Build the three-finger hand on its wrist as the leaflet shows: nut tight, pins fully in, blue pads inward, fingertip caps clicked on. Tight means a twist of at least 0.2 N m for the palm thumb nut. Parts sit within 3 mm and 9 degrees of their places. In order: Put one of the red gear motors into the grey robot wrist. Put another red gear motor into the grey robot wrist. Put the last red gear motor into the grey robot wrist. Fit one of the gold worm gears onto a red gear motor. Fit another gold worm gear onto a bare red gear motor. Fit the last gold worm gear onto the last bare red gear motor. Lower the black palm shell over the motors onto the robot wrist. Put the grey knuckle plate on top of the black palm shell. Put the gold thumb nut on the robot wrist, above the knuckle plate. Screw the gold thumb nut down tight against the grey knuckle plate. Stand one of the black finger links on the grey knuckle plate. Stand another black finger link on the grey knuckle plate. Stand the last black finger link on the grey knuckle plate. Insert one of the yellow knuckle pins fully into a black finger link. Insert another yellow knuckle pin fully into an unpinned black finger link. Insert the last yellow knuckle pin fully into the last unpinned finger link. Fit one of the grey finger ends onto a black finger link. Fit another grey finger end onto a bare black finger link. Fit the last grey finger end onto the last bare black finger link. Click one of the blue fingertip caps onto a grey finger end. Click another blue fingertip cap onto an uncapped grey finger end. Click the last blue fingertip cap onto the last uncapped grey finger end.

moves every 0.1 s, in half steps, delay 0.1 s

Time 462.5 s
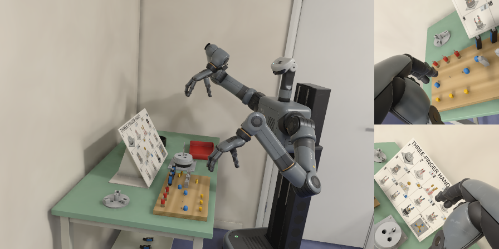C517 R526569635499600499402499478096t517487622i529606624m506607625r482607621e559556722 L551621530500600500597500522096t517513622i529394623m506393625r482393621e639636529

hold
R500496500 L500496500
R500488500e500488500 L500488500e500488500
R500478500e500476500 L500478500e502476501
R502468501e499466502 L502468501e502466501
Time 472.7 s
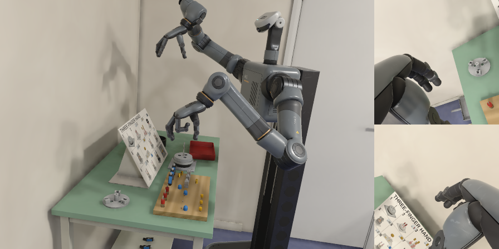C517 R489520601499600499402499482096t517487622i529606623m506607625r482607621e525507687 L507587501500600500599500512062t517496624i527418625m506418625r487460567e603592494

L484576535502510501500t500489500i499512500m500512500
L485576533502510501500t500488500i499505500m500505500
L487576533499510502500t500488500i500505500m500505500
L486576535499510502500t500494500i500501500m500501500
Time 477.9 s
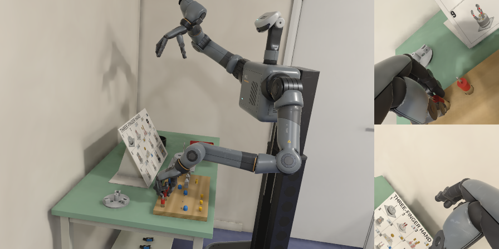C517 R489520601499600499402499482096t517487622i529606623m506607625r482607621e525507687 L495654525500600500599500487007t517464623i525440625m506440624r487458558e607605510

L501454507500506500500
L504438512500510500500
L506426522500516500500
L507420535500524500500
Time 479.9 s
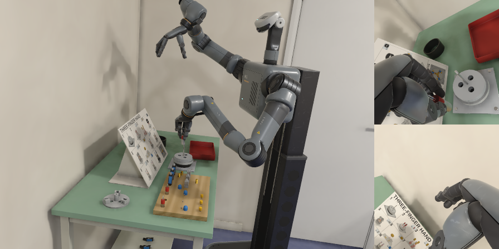C517 R489520601499600499402499482096t517487622i529606623m506607625r482607621e525507687 L510618606499600501533502406007t517463623i525440625m506440624r486458556e572600519

L520492596502532501500e453494559
L517500582502528501500
L515512564503522499500
L511526543502514501500
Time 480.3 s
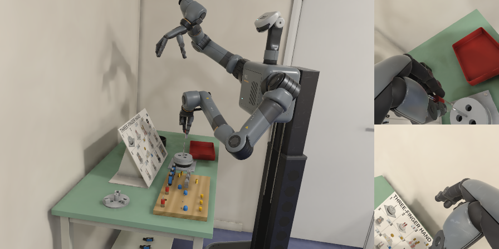C517 R489520601499600499402499482096t517487622i529606623m506607625r482607621e525507687 L514618625499600502512502401007t517463623i525440625m506440624r486458556e563599530

L506534524502508501500
L501538509
L501534503
L500522500500500500500
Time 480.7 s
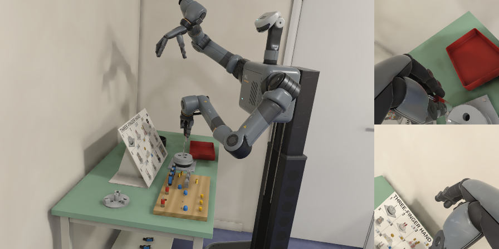C517 R489520601499600499402499482096t517487622i529606623m506607625r482607621e525507687 L514625628499600503508503400007t517463623i525440625m506440624r486458556e564600532

L500512500
hold
hold
hold
L503506499
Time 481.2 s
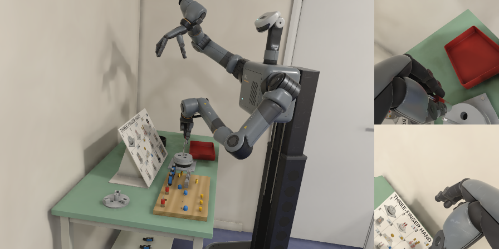C517 R489520601499600499402499482096t517487622i529606623m506607625r482607621e525507687 L514627628499600503508503400007t517463623i525440625m506440624r486458556e564600532

L503512499
L502520501
L502528501
L502538501
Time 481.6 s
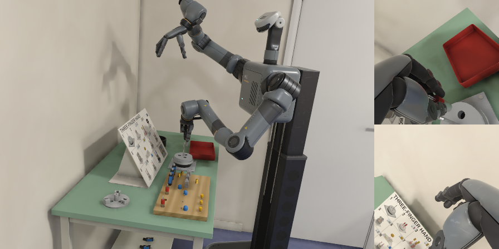C517 R489520601499600499402499482096t517487622i529606623m506607625r482607621e525507687 L515631628499600503508503400007t517463623i525440625m506440624r486458556e566601532

L501542498
L500538500
L500532500
L500522500
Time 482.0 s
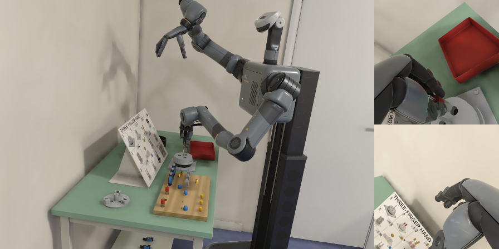C517 R489520601499600499402499482096t517487622i529606623m506607625r482607621e525507687 L515640628499600502508503400007t517463623i525440625m506440624r486458556e568602532

L501514498
L500506500
hold
hold
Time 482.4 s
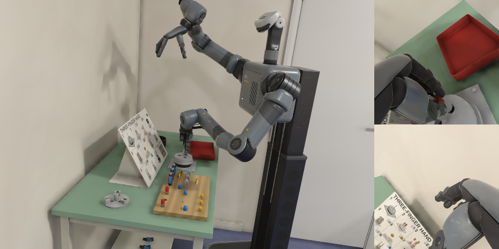C517 R489520601499600499402499482096t517487622i529606623m506607625r482607621e525507687 L515642628499600503508503400007t517463623i525440625m506440624r486458556e568602532

hold
L501500498
L501504498502500501500
L501506498
L501504498
L501502498
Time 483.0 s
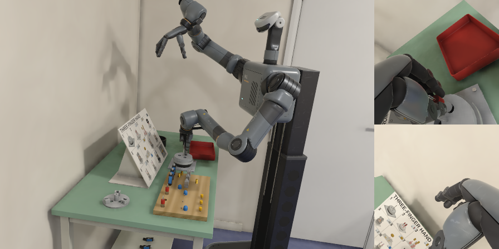C517 R489520601499600499402499482096t517487622i529606623m506607625r482607621e525507687 L515642628499600503508503400007t517463623i525440625m506440624r486458556e569603532

hold
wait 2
Lt502487496i499509497m500508497r500499500
L500502500
L500504500
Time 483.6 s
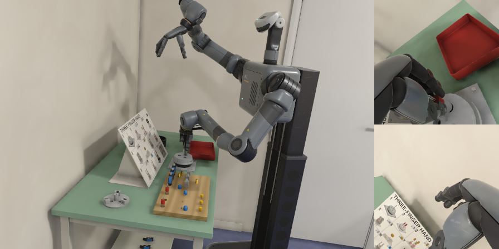C517 R489520601499600499402499482096t517487622i529606623m506607625r482607621e525507687 L515643627499600503508503400007t517464623i525441624m506440624r486457556e569603532

L499506502
L499506502
L502504501
hold
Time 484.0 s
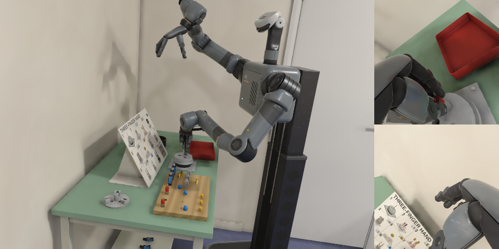C517 R489520601499600499402499482096t517487622i529606623m506607625r482607621e525507687 L515644628499600503508503400007t517464623i525441624m506441624r486457556e569603532

L501500498
hold
L500500500
hold
